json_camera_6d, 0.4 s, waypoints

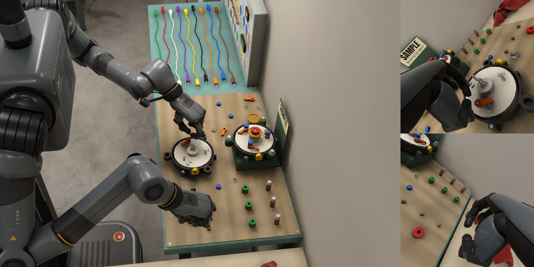R -12 220 1197, -1 67 74, 99 -8 8, 4, tips 18 32 108, 25 61 109, 6 44 75, -13 40 66. L -26 3 1457, 8 71 70, -88 -29 39, 0, tips 17 -36 108, 25 -55 109, 6 -45 63, -14 -42 57. Base. Camera 1148, 1 -67 -74
{"right": {"position": [-0.012, 0.220, 1.197], "rotation": [-0.111, -0.734, 0.670, 0.994, -0.078, 0.079], "gripper": 0.004, "thumb": [0.018, 0.032, 0.108], "index": [0.025, 0.061, 0.109], "middle": [0.006, 0.044, 0.075], "ring": [-0.013, 0.040, 0.066]}, "left": {"position": [-0.026, 0.003, 1.457], "rotation": [-0.473, 0.644, -0.601, -0.878, -0.286, 0.385], "gripper": 0.000, "thumb": [0.017, -0.036, 0.108], "index": [0.025, -0.055, 0.109], "middle": [0.006, -0.045, 0.063], "ring": [-0.014, -0.042, 0.057]}, "base": [0.000, 0.000, 0.000]}

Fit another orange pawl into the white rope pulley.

{"right": {"position": [-0.012, 0.220, 1.197], "rotation": [-0.111, -0.734, 0.670, 0.994, -0.078, 0.080], "gripper": 0.004, "thumb": [0.018, 0.032, 0.108], "index": [0.025, 0.060, 0.109], "middle": [0.006, 0.044, 0.075], "ring": [-0.013, 0.040, 0.066]}, "left": {"position": [0.053, -0.024, 1.504], "rotation": [0.133, 0.733, -0.667, -0.991, 0.112, -0.074], "gripper": 0.006, "thumb": [0.017, -0.031, 0.108], "index": [0.026, -0.062, 0.109], "middle": [0.006, -0.045, 0.071], "ring": [-0.013, -0.040, 0.064]}, "base": [0.000, 0.000, 0.000]}
